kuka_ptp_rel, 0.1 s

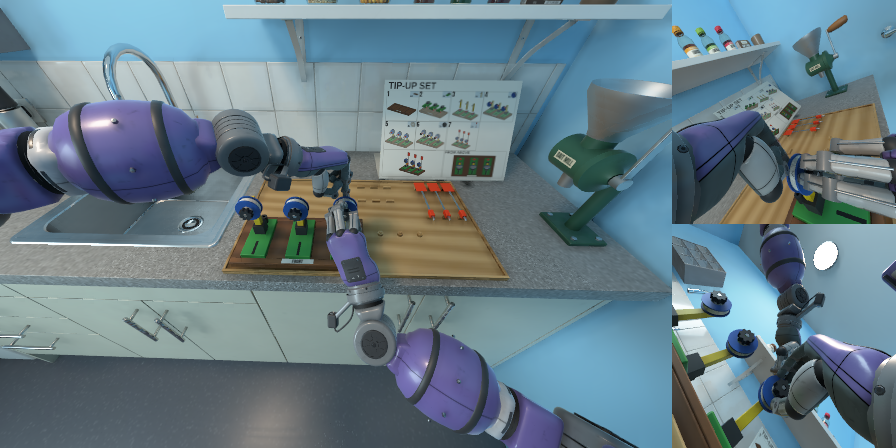R joints 42 27 -61 111 -102 -51 82, 497 -3 122, 100 -1 2, -1 43 90, 31, tips 15 24 124, 23 70 125, 6 70 125, -10 40 66. L joints 117 44 -96 107 77 -29 22, 541 0 144, 15 -32 -93, -61 72 -35, 0, tips 21 -44 80, 17 -51 125, 6 -44 74, -10 -40 66. Torso joints 446. Base. Head 2 44. Camera 161 3 424, 72 3 -69, 4 -100 0

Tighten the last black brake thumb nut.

R: PTP_REL {A1 0.96, A2 2.50, A3 0.32, A4 2.85, A5 7.73, A6 4.95, A7 -13.01}
R: GRIP(30.9)
L: PTP_REL {A1 -0.09, A2 -0.02, A3 -0.04, A4 -0.07, A5 0.02, A6 0.07, A7 -0.07}
